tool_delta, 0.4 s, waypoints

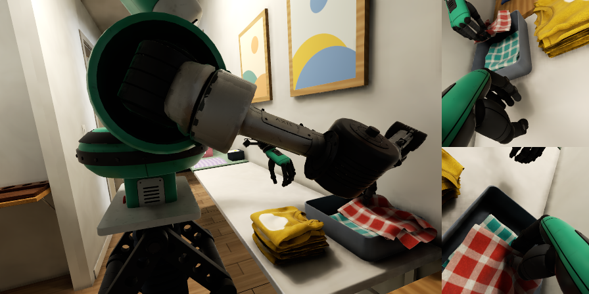R 404 300 610, 2 100 -5, -30 6 95, 0, tips 16 43 123, 20 56 126, 3 54 125, -12 48 122, -28 50 110. L 212 301 838, 0 100 0, -60 0 80, 30, tips 15 -24 124, 21 -69 125, 4 -69 126, -13 -70 121, -27 -72 109. Base. Camera 408, -1 16 99, 100 9 0

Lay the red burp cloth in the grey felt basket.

R499546523514500500500t505532482i500477489m502489494r500501500 L500500500500500500499t499501500i500500500m500500500r500500500l499500500 B500500500
